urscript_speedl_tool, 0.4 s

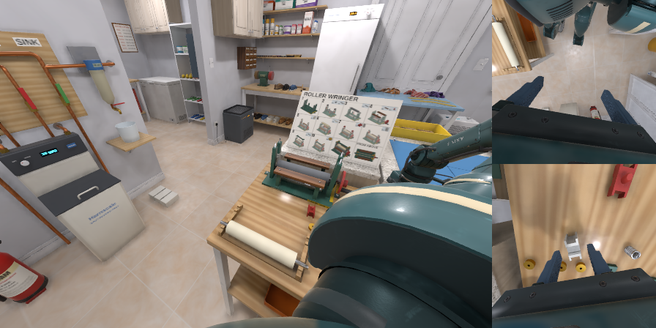R 512 451 390, -1 100 0, -13 0 -99, 49. L -241 92 15, 0 100 0, -78 0 -62, 110. Base. Head -39 34. Camera 510, 0 57 82, 100 0 0

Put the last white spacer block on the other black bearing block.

speedl(in_tool([0.000, 0.000, 0.028, 0.00, 0.00, 0.00]), a=5) # right
rq_move(140) # right
speedl(in_tool([0.000, 0.000, 0.000, 0.00, 0.00, 0.00]), a=5) # left
rq_move(0) # left
set_base([0.000, 0.000, 0.000])
set_head([0.00, 0.00])
